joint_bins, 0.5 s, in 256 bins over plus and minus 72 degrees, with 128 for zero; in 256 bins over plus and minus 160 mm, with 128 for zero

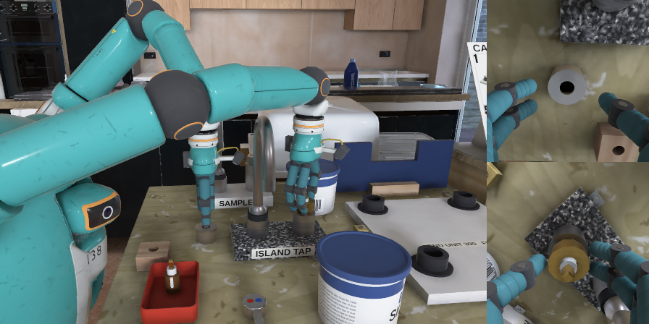R joints 121 18 -106 41 -50 87 -11, 561 12 1085, 0 0 -100, -62 -78 0, 42, tips 0 -30 145, 12 29 147, -12 29 147. L joints 145 43 -123 114 -45 53 -25, 358 51 1054, 0 -1 -100, -2 -100 1, 61, tips 0 40 146, 12 -39 147, -12 -39 147. Torso joints 486. Base. Camera 357 -698 1395, 10 95 -30, 99 -11 0

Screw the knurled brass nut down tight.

126 129 135 129 122 130 48 74 128 129 128 128 127 128 128 126 128 128 128 128 128 128 128 128 124 128 128 128 128 128 128 128 128 128 128 128 128 128
